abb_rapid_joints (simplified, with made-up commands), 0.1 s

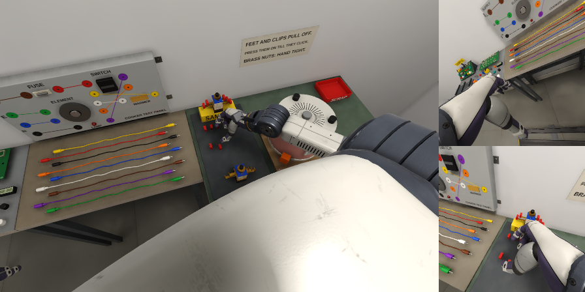R joints -19 44 -6 116 33 -39 54, 443 -271 904, 16 51 -85, 95 -30 0, 32, tips 15 15 125, 15 82 126, 7 43 74, -10 40 66, -21 39 60. L joints 45 97 -99 133 -2 -36 90, 319 380 932, 0 0 -100, -100 0 0, 96, tips 15 12 123, 21 -106 124, 4 -106 125, -13 -107 122, -28 -104 102. Torso joints 831. Base. Head -34 60. Camera 105 -37 1525, 41 -28 -87, -56 -83 0
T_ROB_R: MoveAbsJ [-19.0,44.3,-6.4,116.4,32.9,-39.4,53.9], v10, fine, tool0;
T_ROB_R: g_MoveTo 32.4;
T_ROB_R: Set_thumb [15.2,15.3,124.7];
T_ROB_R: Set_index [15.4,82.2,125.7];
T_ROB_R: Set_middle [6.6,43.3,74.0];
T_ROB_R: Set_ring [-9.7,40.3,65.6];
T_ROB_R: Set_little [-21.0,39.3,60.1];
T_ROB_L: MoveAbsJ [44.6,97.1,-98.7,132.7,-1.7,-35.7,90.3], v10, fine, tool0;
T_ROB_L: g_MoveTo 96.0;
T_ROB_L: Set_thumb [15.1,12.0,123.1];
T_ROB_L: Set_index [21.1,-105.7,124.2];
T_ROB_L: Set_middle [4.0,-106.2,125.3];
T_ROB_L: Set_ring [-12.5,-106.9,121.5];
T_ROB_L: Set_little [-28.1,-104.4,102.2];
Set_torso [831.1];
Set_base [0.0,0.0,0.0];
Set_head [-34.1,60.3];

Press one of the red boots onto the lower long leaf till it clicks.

T_ROB_R: MoveAbsJ [-17.2,42.5,-7.8,117.2,27.1,-45.0,54.4], v80, fine, tool0;
T_ROB_R: g_MoveTo 19.8;
T_ROB_R: Set_thumb [15.2,24.2,124.7];
T_ROB_R: Set_index [15.4,70.8,125.6];
T_ROB_R: Set_middle [6.6,44.0,73.6];
T_ROB_R: Set_ring [-9.8,40.3,65.7];
T_ROB_R: Set_little [-21.6,39.3,60.4];
Set_base [0.0,-0.1,0.0];
Set_head [-34.2,60.2];
